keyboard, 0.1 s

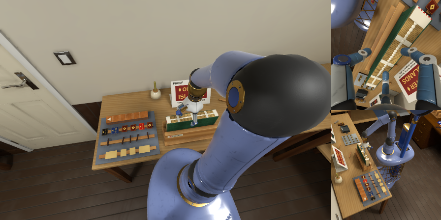R 127 562 368, 1 100 0, -16 0 99, 76, tips 0 -45 146, 40 23 147, -40 23 147. Base. Head -10 54. Camera 1596, 0 81 59, 100 0 0

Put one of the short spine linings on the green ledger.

> a23 s6
